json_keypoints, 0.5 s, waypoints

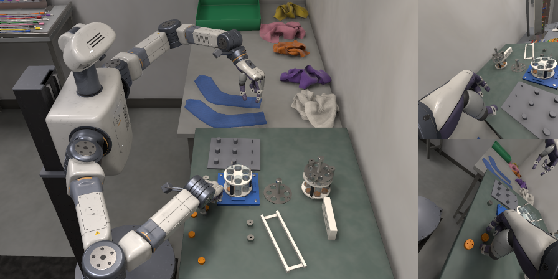R 405 -179 16, 1 3 -100, 18 98 3, 20, tips 15 22 124, 15 72 126, 6 44 74, -10 40 66, -22 39 59. L 559 187 182, 0 -31 -95, -82 54 -17, 23, tips 15 -21 124, 15 -74 126, 7 -43 74, -10 -40 66, -22 -39 59. Camera 495 -1081 1069, -6 76 -65, 100 4 -4
{"right": {"points": [403.6, -183.2, 135.5, 401.0, -199.0, 14.8, 408.1, -159.3, 16.3], "thumb": [14.9, 22.3, 124.2], "index": [15.3, 71.7, 125.5], "middle": [6.2, 43.6, 74.4], "ring": [-9.5, 40.1, 65.7], "little": [-21.7, 38.9, 59.1]}, "left": {"points": [559.6, 223.9, 296.3, 541.8, 198.4, 178.5, 576.9, 175.3, 186.0], "thumb": [15.1, -20.7, 124.2], "index": [15.4, -73.5, 125.8], "middle": [6.5, -43.3, 73.9], "ring": [-9.5, -39.9, 66.3], "little": [-21.6, -38.8, 59.5]}}

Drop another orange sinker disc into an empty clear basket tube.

{"right": {"points": [403.5, -183.4, 134.2, 401.6, -195.6, 13.7, 407.2, -163.1, 14.9], "thumb": [14.9, 26.5, 124.2], "index": [15.3, 64.9, 125.6], "middle": [6.1, 44.1, 74.2], "ring": [-9.6, 40.4, 65.3], "little": [-21.5, 38.9, 59.1]}, "left": {"points": [559.4, 224.1, 296.4, 541.6, 198.5, 178.5, 576.9, 175.3, 186.0], "thumb": [15.1, -20.8, 124.2], "index": [15.4, -73.3, 125.7], "middle": [5.7, -44.1, 73.5], "little": [-21.4, -38.8, 59.6]}}
